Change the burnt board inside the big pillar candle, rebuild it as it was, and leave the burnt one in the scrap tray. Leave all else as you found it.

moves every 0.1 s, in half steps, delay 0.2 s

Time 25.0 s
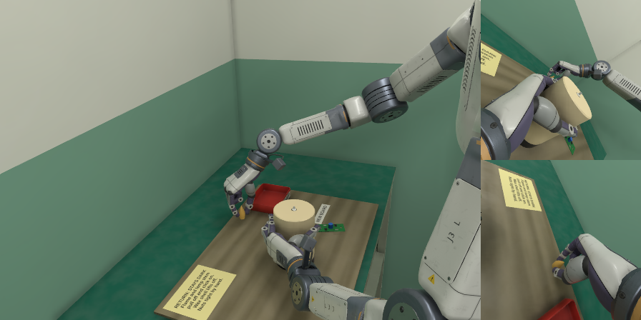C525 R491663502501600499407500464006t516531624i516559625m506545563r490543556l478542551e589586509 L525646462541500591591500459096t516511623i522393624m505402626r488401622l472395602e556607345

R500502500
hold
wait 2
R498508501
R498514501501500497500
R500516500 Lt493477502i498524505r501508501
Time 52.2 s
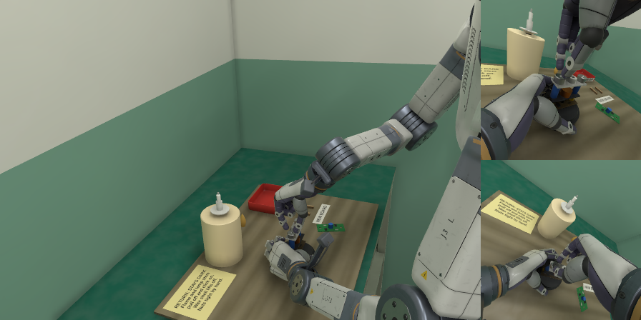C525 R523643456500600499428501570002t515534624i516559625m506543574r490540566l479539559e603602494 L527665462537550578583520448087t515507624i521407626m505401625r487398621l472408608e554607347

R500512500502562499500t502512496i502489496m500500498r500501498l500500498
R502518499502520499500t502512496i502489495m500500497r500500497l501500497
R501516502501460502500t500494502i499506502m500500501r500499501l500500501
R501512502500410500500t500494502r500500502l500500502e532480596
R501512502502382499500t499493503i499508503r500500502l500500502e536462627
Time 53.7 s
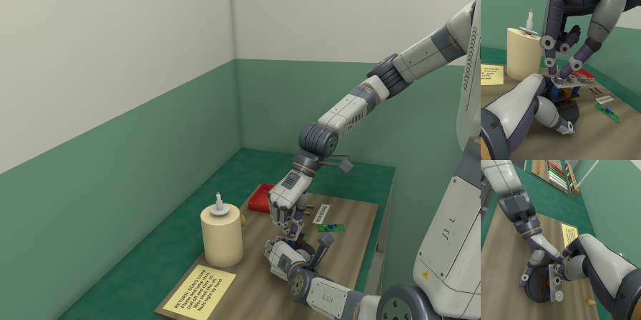C525 R523644455500600500430500429000t517539624i516558626m506543574r490540566l478539560e594570528 L527665462537550578583520448087t515507624i521407626m505401625r487398621l472408608e554607347

R501516509500422500500t495486503
R499508503497412499500t498494501
R502508503499400498500t497496501
R501508504500388500500t496496500i500499499
R499506503500382500500t499501500e421500430
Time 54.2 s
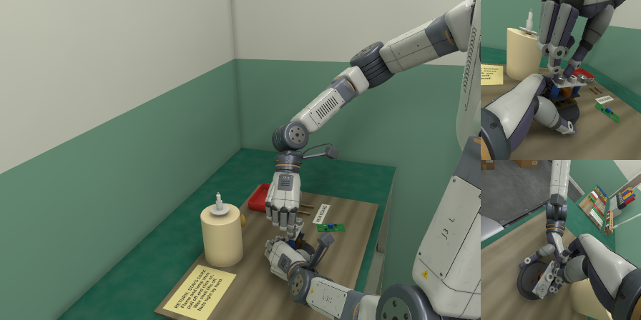C525 R523645456500600501493501400009t513528626i516561626m506543574r490540566l478539560e582566523 L527665462537550578583520448087t515507624i521407626m505401625r487398621l472408608e554607347

R499502503500378500500t502507499i500496498
R499498503500376500500t503508499
R501498502502376499500i501494499e425484411
R501498502502378499500t502505499i501494499
R499492503502406499500t501509498i501492498
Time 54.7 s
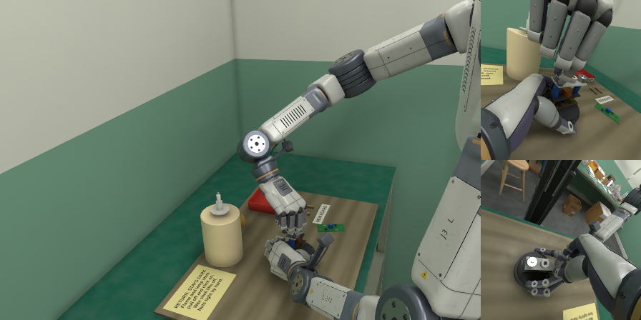C525 R523646456499600500582501442007t514531625i515562626m506543574r490540566l478539560e564565504 L527665462537550578583520448087t516507624i521407626m505401625r487398621l472408608e554607347

R501484502502450499500t502514496i502487496m500500497r500500497l501500497
R499482503
Rt501508498i501492498m500500497r500500497
Rt500494502i499505502m500500502r500500502l500500502
R501500497r500500502l500500502
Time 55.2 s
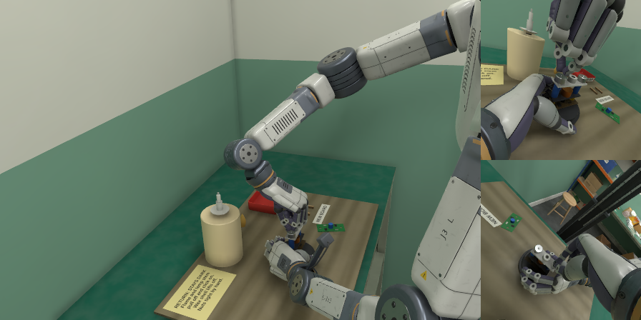C525 R523643456500600501598501481000t515541623i517553624m506544571r490540563l479539557e558562497 L527665462537550578583520448087t516507624i521407626m505401625r487398621l472408608e554607347

Rt500495501
Ri500502500m500500501r500500502l500500501
R500500500499512498500
R500502500500552500500e520506530
R500502500500592500500
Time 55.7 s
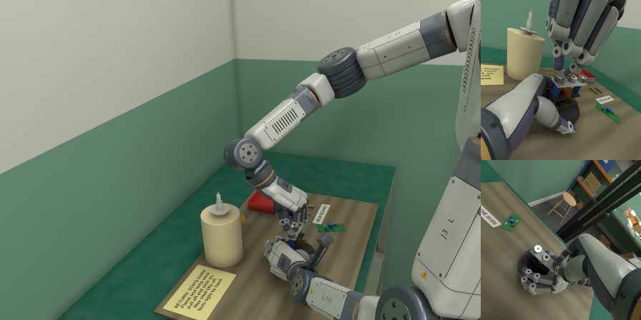C525 R523643456500600501598500479000t515535624i516558625m507543574r491540566l479539559e559562497 L527665462537550578583520448087t516507624i521407626m505401625r487398621l472408608e554607347

R499500503498616501500e559512583
R499500503498622501500
R501500502498624501500
R500498500498622501500e584504581
R500498500498616501500
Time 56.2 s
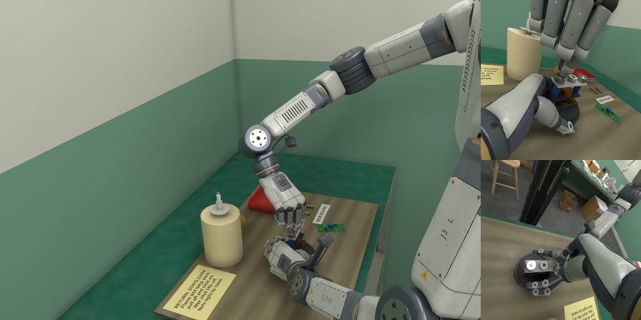C525 R523643456500600501544501410001t515535624i516558625m507543574r491540566l479539559e572566515 L527665462537550578583520448087t516507624i521407626m505401625r487398621l472408608e554607346

R500498500498610501500
R503502501498598501500
R502500499498590501500e550500532
R501500497498582501500e558532515
R501498494498584501500e578574494
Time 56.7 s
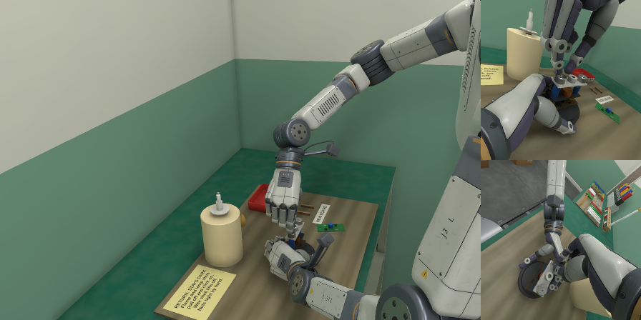C525 R523643456501600501458501409001t515535624i516558625m507543574r490540566l479539559e588564528 L527665462537550578583520448087t516507624i521407626m505401625r487398621l472408608e554607347

R501500497498588501500e591604471
R501500502500594500500e582606453 Lt498497500m499501500r501501500l501500500
R498502504502604499500
R497500502503616501500
R497500499501624502500
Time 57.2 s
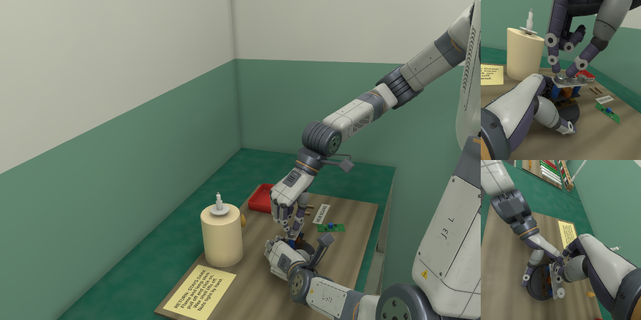C525 R523643456501600499407501462001t515535624i516558625m507543574r491540566l479539559e606585521 L527665462537550578583520448087t515506624i521407626m504401625r487398621l473408608e554607347

R500500500501626502500
R500502500502626499500e489570373
R500502500502624499500e468552375
R500502500502624499500e452534379
R502504499502618499500 Lt500497501
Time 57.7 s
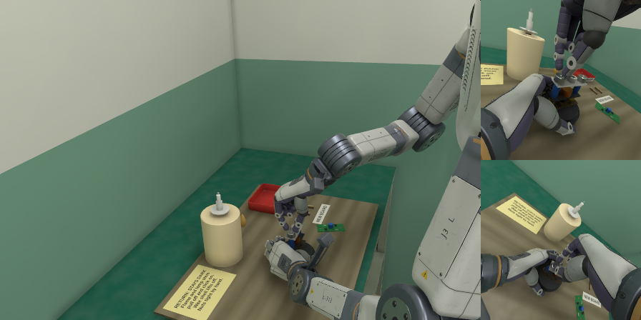C525 R523643456499600499420500560001t515535624i516558625m507543574r491540566l479539559e608604494 L527665462537550578583520448087t515506624i521407626m504401625r487398621l473408608e554607347

R502510499502578496500
R502518496502526496500
R500516500502460499500
R501510502500412500500
R504508502501384497500
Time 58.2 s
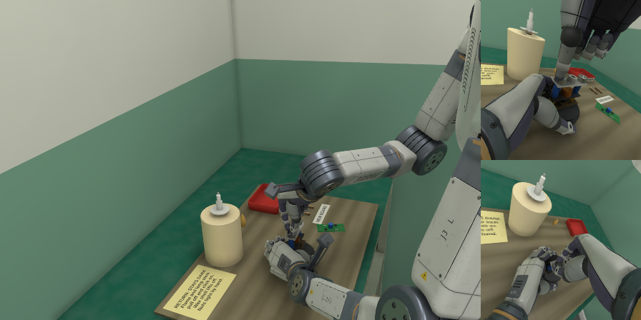C525 R522644456499600500455500589001t515535624i516559625m507543574r491540566l479539559e603607480 L527665462537550578583520448087t515506624i521407626m504400625r487398621l473408608e554607347

R503508501501376497500
R503508501501374497500t498500500
R504508502502374499500t497500500e507426624
R503508505500374500500t496499500e486412617
R503508505499376498500e466404601
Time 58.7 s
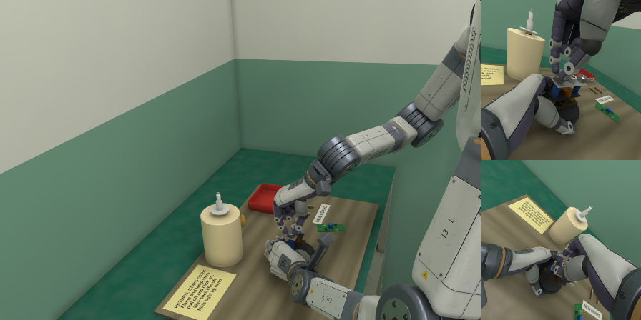C525 R523645455500600500401500510001t518536624i516559625m507543574r490540566l479539559e610596509 L527665462537550578583520448087t515506624i521407626m504400625r487398621l473408608e554607347

R502508506499390498500t495499500i500499500e452408577 Lm500503501l499500500
R500506507499400498500e440412554
R498506508500408500500t494500500
R496506508500412500500i499498500
R496506508500414500500
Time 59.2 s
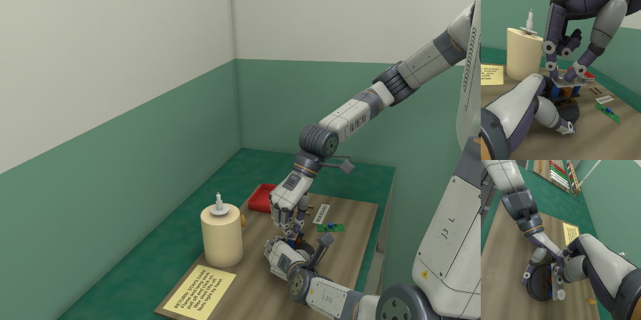C525 R523645455501600501431501428002t517534624i516559626m507543574r491540566l479539559e598575526 L527665462537550578583520448087t515506624i521407626m504400626r487398621l472408608e554607347

R494506506499410498500t494501500 Lm500503500r500502501
R495506503499398498500 Lt500497501
R497506502497390499500i500497499 Lt500496501
R496506501498382501500t496503499 Lr500501500
R496506501500388500500t496504499i500496499 Lt501493501i500502500m500504500
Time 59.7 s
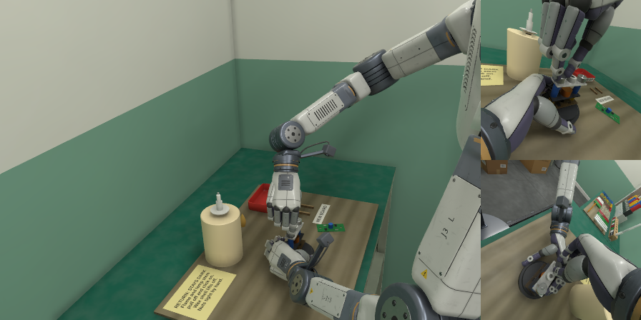C525 R523645456500600501504501400004t514533625i515560626m507543574r491540566l479539559e583570521 L526665462537550578583520448087t515506625i521407626m504400625r487398622l472408608e554607347

R494506499499426498500 Lt501492501
R496506498i500496499 Lr500502501l501500500
Rt497505499 Lt500495501
Rt497505498 Lt499497500i500499500r500501500
R498500501500500500500t497506498i500496498 L498500501500500500500
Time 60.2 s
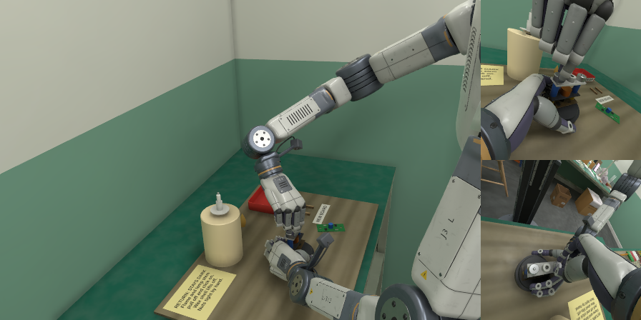C525 R523645456500600500553500415004t514533625i515560626m507543574r490540566l479539559e573570511 L527665462537550578583520447085t515504625i521409626m505400625r487397622l472407608e554607347

Ri500495498 Lt500496501
Lt501496501r500502501
Rt499505499
hold
R498504497 Lt501497501m499503500r501500500
R497508495t500504499 Li500499500
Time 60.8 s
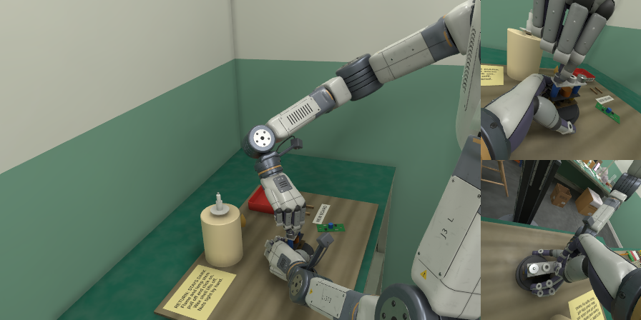C525 R523644457500600501552501415001t513535624i516559625m507543574r491540566l479539559e573570512 L526665462537550578583520447086t515505624i521408626m505400625r487397622l472407608e554607347

R498510494497478499500
R499510496497436499500i500495499 Lt501497500
R498510497498398501500t500505498 Lm500503500
R499508496500378500500t500506498e431480416 L500502500
R499504496499394498500e445478431 Lt500498501
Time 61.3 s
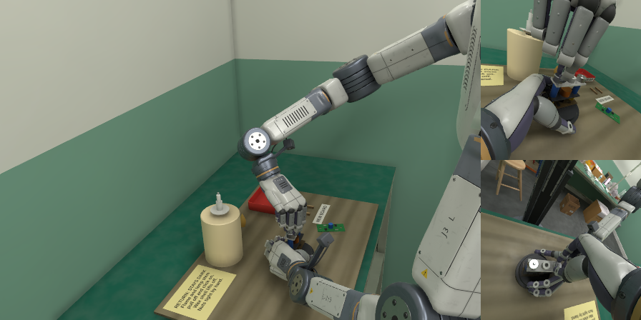C525 R523645456499600500578500438003t515534625i516559626m507543574r490540566l479539559e567569505 L526665462537550578583520447087t515506624i521407626m504400625r487397622l472408608e554607347

R499494496501440497500 Li500499500
R501490497t498506498
R502490499t498505499 L501500502
Rt500499501i500501500 Lt500495501i500501500
Rt501496502i500503501 Lt500494501i500502500
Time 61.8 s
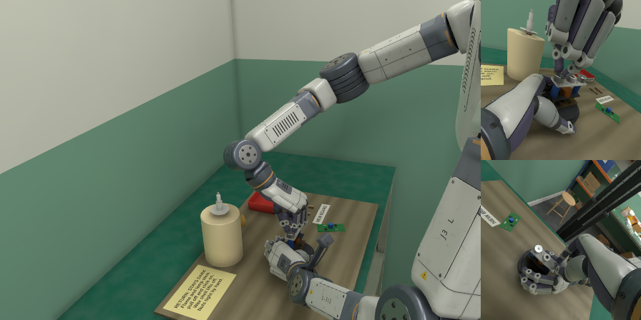C525 R523643456500600500598500480000t514540623i516555625m507543574r490540566l479539559e560565497 L526665462537550578583520447087t515506625i521407626m504401625r488397622l472408608e554607346

Ri499504501 Lm500503501
R500500500500504500500 Lt500496501
R500500500500540500500t500498500 Lt500497500i500499500
R500502500498584501500t500499500 Lm500503500
R499502503498616501500e562520576
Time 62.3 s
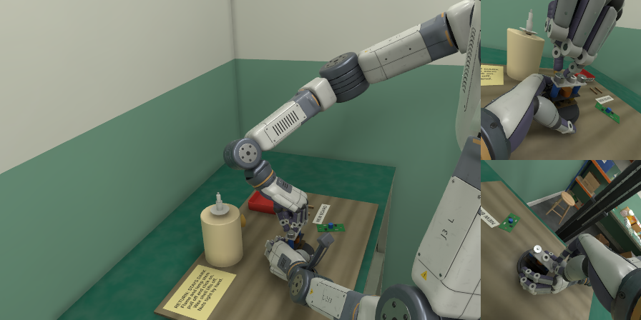C525 R523643455500600500596500473000t515536625i516558626m507543574r490540566l479539559e561566498 L527665462537550578583520448086t515506625i521408626m504400625r488397622l472408608e554607347

R502500503498622501500 Lt499497501
R501498502499624498500
R500500500497624499500e590516579 Lm500502500
R499500498498618501500 Lt500497500
R500500500498612501500 Lt500496500
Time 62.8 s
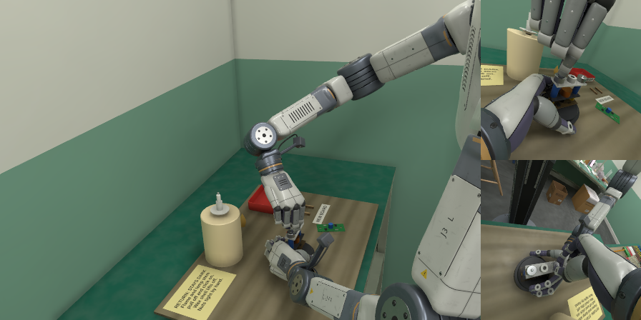C525 R523643456500600500529500404001t515535625i516558626m507543574r491540566l479539559e578570516 L527665462537550578583520448087t515506625i521407626m504401625r488397622l473408608e554607347

R502500499498606501500 Lt500495501m500503500
R503500498498602501500e579530525 Lt500496501l499500500
R502500496498598501500e587564498
R501500497498596501500 Lt500497501m500502500
R500500500501596502500
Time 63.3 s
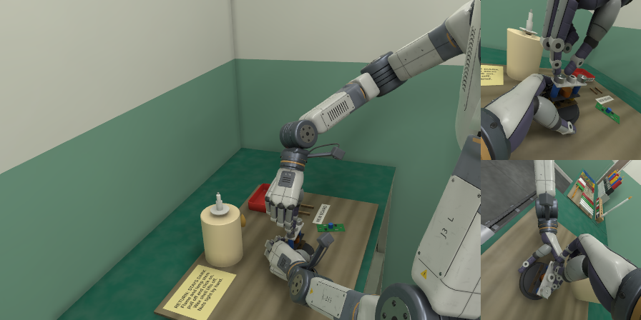C525 R523643456500600500443500417001t515535625i516558626m507543574r490540566l479539559e598576525 L527665462537550578583520447087t515506624i521407626m504401625r488397622l472408608e554607347

R500500500501602502500 Ll500499500
R497500499501612502500 Lt499497500
R497500499501620502500 Lt499496500
R497500499503624501500 Lm500503500
R500500500502624499500
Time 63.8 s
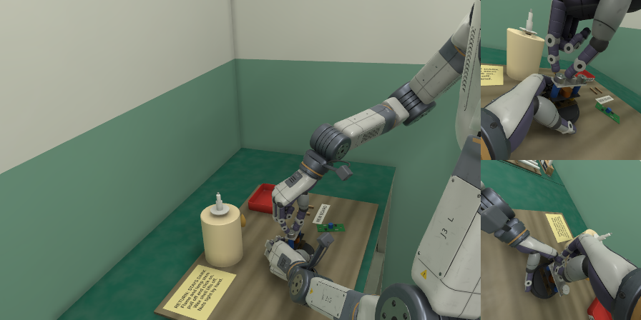C525 R523643456500600499400500492001t515535625i516558626m507543574r490540566l479539559e611595511 L527665462537550578583520447087t515506624i521407626m504401625r488397622l472407608e554607347

R500500500502624499500 Lt500497501
R500502500502626499500e467542359
R502502499502626499500 Lt500497501
R502506499503598498500 Li500499500
R502516496503554498500
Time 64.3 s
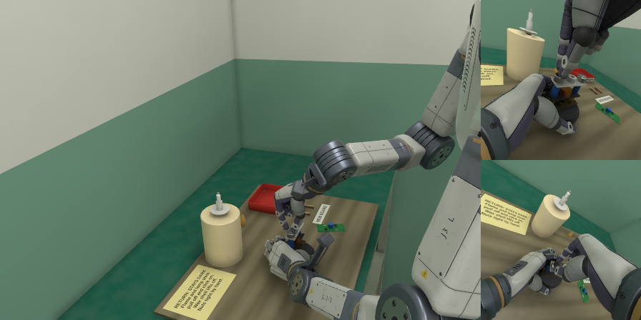C525 R522643456499600499443500582001t515535625i516558626m507543574r491540566l479539559e608608479 L527665462537550578583520448087t515506624i521407626m504401625r488397622l472407608e554607347

R502518499502494499500e500500507
R503512501502434499500e527496573 Lt499498500m500502500
R504510502501394497500e546490611
R504510502501378497500e550478623
R503508501501376497500e537460629
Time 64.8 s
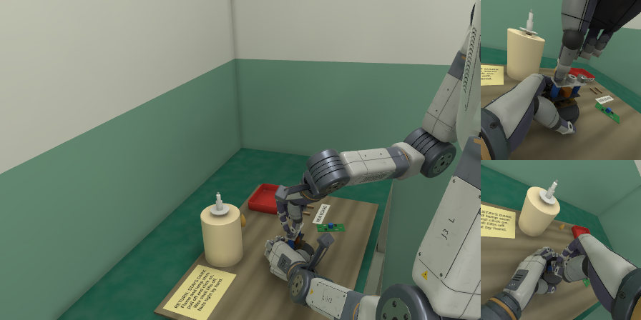C525 R522645456499600501432499574002t516534625i516560626m507543574r490540566l479539559e609608483 L527665462537550578583520448087t515506624i521407626m504400625r488397622l472407608e554607347

R503508501501374497500t498501499e518442634
R503508501499374498500t497502499i500498499e497426631 Lt500498501
R502508503499374498500
R502508503499380498500
R501508504499390498500
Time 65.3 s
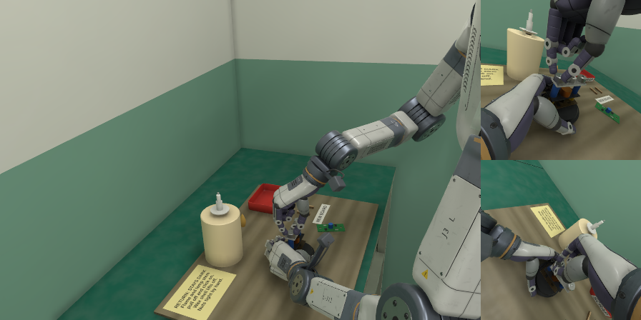C525 R523645455500600501402500479003t516534624i516560625m507543574r490540566l479539559e611594512 L527665462537550578583520448088t515506624i521407626m504400625r488397622l472407608e554607347

R499508506497400499500t497503500 Lt500495501i500501500m500503501
R499508506498406501500 Lt500494501i500502500
R497508507500406500500i501497500 Lt500493501m500504501l501501500
R498508504500400500500t496504499i500497500
R497508502499392498500t496504499 Lt500496501
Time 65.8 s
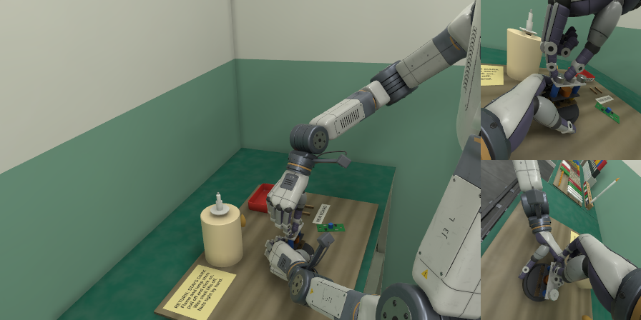C525 R523645456500600501451501413003t516534625i516560626m507543574r490540566l479539559e596576524 L527665462537550578583520447085t515504625i521408626m504400625r487396621l472407608e554607347

R497508502497384499500 Lt500498500i500499500
R496508501497380499500e408488436 Lm500504500
R496508501497376499500t496504499i501496499e403482425
R496508498500374500500e405480417 Lt501498501l500501501
R496508498500374500500t495505498e413480411 Li500499500
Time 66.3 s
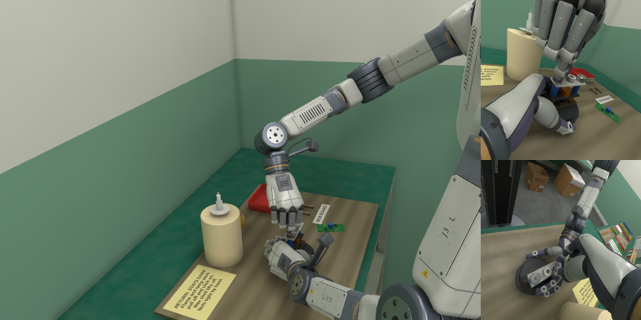C525 R523645456500600500543500410003t516534625i515560626m507543574r490540566l479539559e576572513 L527665462537550578583520447086t515505624i521408626m504400625r487396621l472407608e554607347

R498508497500374500500i500495498e420478411 Lm499503500
R498508497501374497500
R498508494501374497500 Lt501493501i500502500m500504500
R498504494499388498500 Lt501490501i500504500r500501500
R501496494499430498500i501494499 Li500503500
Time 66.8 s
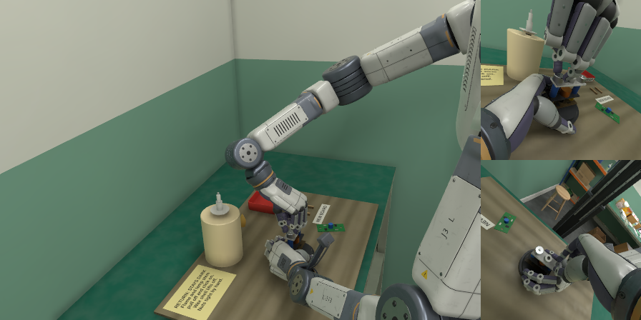C525 R523645457500600500600500492002t515534624i516560625m507543574r490540566l479539559e560567494 L527665462537550578583520447087t515506625i521407626m504401625r487397621l472407608e554607346

R502488496 Lt500494501i500501500
Rt497504499 Lt499496501i500499500r500502500
Rt501499501i500499500 Lt499497501i500498500
Rt503497501i499503501 Lt499498500
Ri499504501
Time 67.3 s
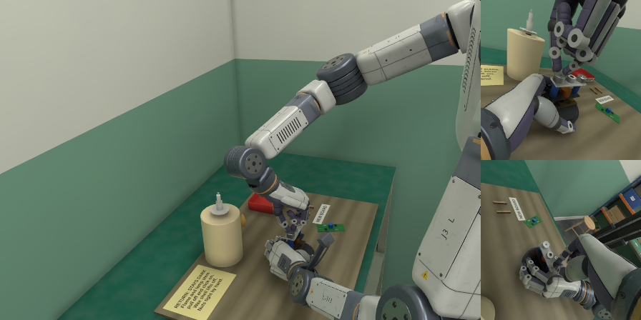C525 R523643456500600500598500522000t511539623i516554625m507543574r490540566l479539559e557565492 L527665462537550578583520448084t516505625i521409626m504401625r487397621l472407608e554607346

Rt503498501 Lm500502500
R500500500500532500500i500502500e505500511 Li500499500
R500500500500578500500t501499500 Lt499498501
R498500501500612500500
R499500503500622500500e551524567
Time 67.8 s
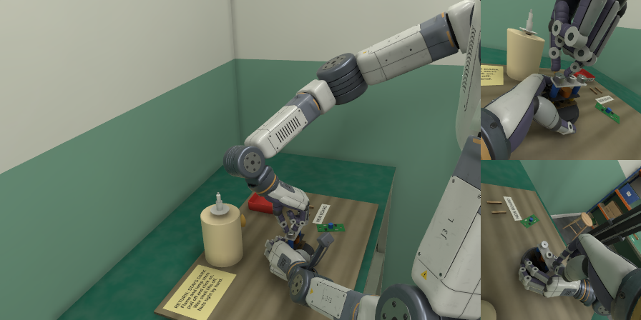C525 R523643456500600500600500500000t515535625i516558625m507543574r490540566l479539559e558565494 L527665462537550578583520448086t515506624i521408626m505401625r487398621l472408608e554607347

R501500502498622501500 Lt499497500
R501500502498624501500 Ll501500500
R500500500498622501500e585522583 Lt499496501r501501500
R498500501498624501500 Lt499496501
R500500500498622501500
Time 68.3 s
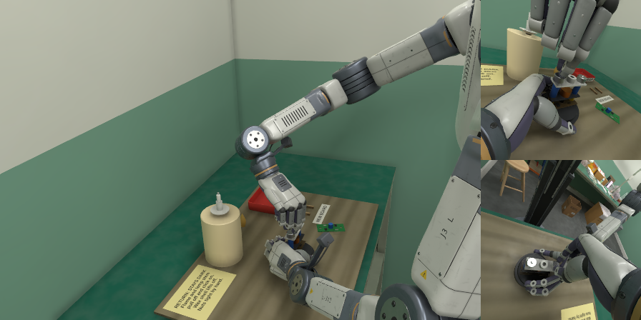C525 R522643456500600500551500414001t515535624i516558625m507543574r490540566l479539559e574571511 L527665462537550578583520447087t515506624i521407626m505401625r488398621l472407608e554607347

R500500500498620501500e589508563
R502498499498610501500e583514546 Lt499497500
R502498499499602503500e582532523
R501500497499596503500
R501500497499594503500
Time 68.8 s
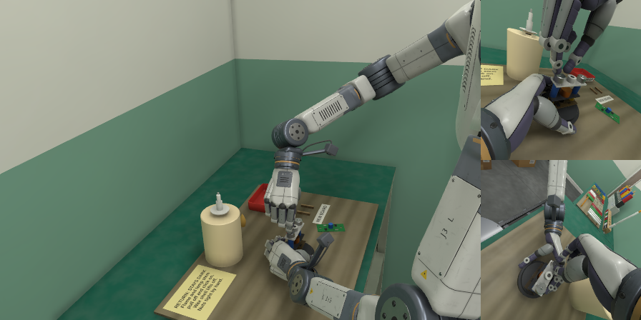C525 R523643456501600500458501409001t515535624i516558625m507543574r490540566l479539559e595576524 L527665462537550578583520447087t515506624i521407626m505401625r488398621l473407608e554607346

R501500497498594501500
R499500498501598502500
R497500499501610502500
R497498499501620502500
R499498498501624502500
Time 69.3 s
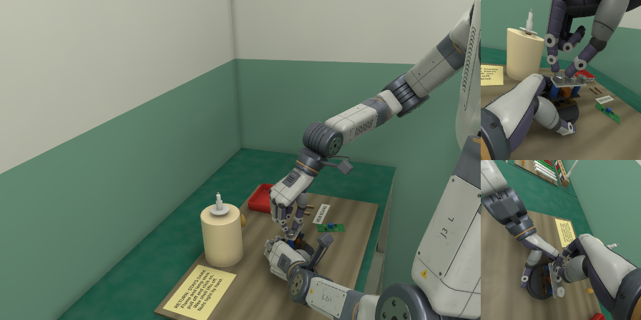C525 R522643456500600500405500470001t515535624i516558625m507543574r490540566l479539559e609590517 L527665462537550578583520447087t515506624i521407626m505401625r488398621l473407608e554607347

R499500498503626501500
R499500498502626499500e483562361
R500500500502624499500
R500500500502622499500
R501506497503602498500e456512385
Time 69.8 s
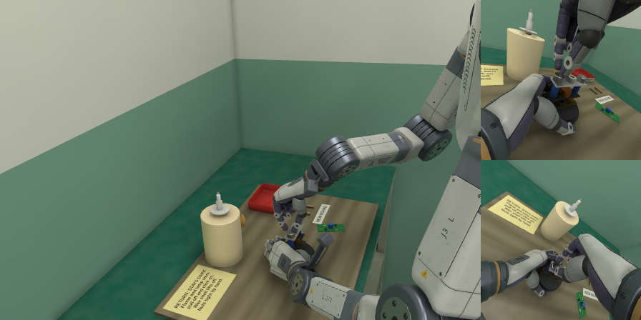C525 R522643456500600499426500567001t515535624i516558625m507543574r490540566l479539559e610607486 L527665462537550578583520447087t515506624i521407626m505401625r488398621l473407608e554607347

R501514497503560498500
R499518498503502498500
R501512502502438499500
R503510501500396500500
R504508502500378500500
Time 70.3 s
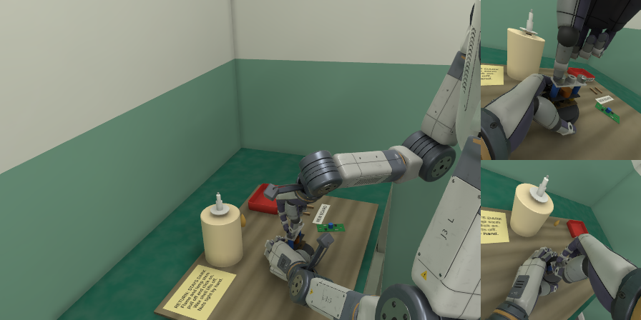C525 R522644456500600500450499586002t515534624i516559626m507543574r490540566l479539559e606608476 L527665462537550578583520448087t515506624i521407626m505401625r488398621l472407608e554607347

R502508503502376499500
R502508503502374499500t497501500
R502508503502374499500t496502500
R503508505499374498500t495502500
R502508506499378498500e456406608
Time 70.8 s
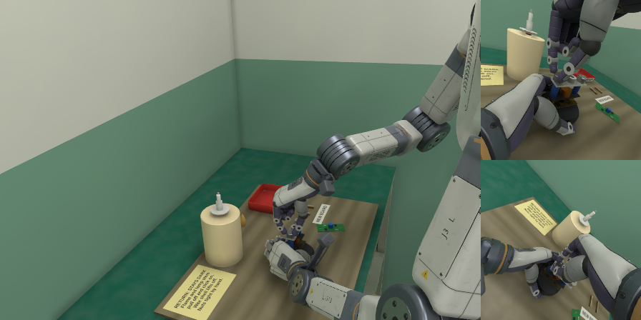C525 R522645455500600501400500502002t518534624i516559626m507543574r490540566l479539559e613599506 L527665462537550578583520447087t515506624i521407626m505401625r488397621l472407608e554607347

R500508507500392500500t494502500i499498500e442408583
R498508508500400500500e435418557
R497508507500404500500t494502500i500498500e430424536
R496508508500408500500t493502499i500498499e427436517
R494510509500406500500
